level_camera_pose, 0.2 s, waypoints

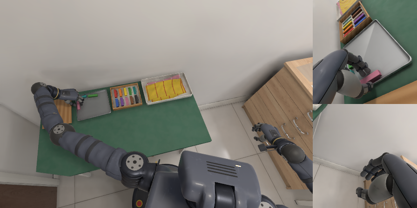R 552 813 267, 1 99 17, 5 -17 98, 25, tips 15 27 125, 21 67 125, 4 67 125, -12 67 121, -28 69 109. L -454 895 472, -1 100 3, -95 0 -31, 19, tips 15 -30 125, 23 -64 125, 6 -64 126, -10 -40 66, -21 -39 59. Base. Camera 924, 3 88 47, 100 -3 0
R638703317501599517505483598025t500500500i500500500m500500500r500500500l500500500 L387724368499600503405500469019t500500500i500500500m500500500r500500500l500500500 B500500500

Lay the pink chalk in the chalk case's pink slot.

Rt500499499
